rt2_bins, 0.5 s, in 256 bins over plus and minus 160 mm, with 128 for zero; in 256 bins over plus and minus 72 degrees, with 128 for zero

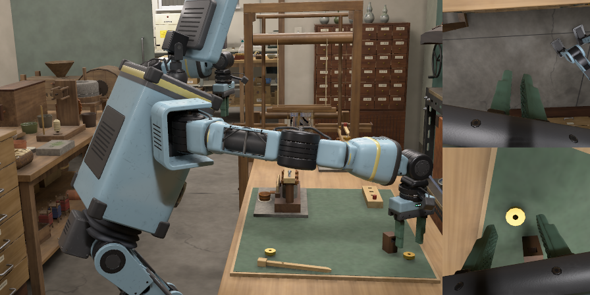R 533 -614 63, 0 0 -100, -100 3 0, 54. L 428 347 263, 0 0 -100, -73 -69 0, 14. Base. Camera -459 -1705 671, 38 89 -24, 92 -40 -3

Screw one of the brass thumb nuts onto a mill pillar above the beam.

0 128 128 126 128 128 128 131 128 128 128 128 128 128 224 128 128 128
